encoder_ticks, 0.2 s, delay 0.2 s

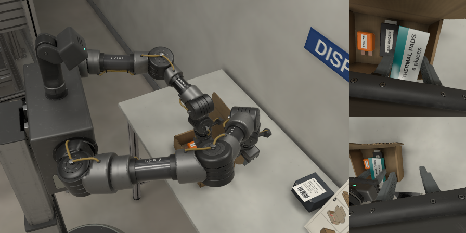R joints 103 24 -109 77 -63 16 -50, 650 -175 1136, 14 23 -96, 30 -94 -18, 49. L joints 89 -7 -108 68 -71 -10 -10, 594 -21 1009, 26 2 -96, 7 -100 0, 53. Torso joints 884. Base. Camera 88 -950 2260, 25 66 -71, 95 -32 4
3224,2318,808,2925,1329,2227,1480,49,3058,1967,822,2821,1245,1938,1933,53,884,0,0,2048

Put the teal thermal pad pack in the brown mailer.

3224,2319,808,2926,1329,2227,1480,49,2943,1885,754,2600,1329,1943,1868,43,884,0,0,2048
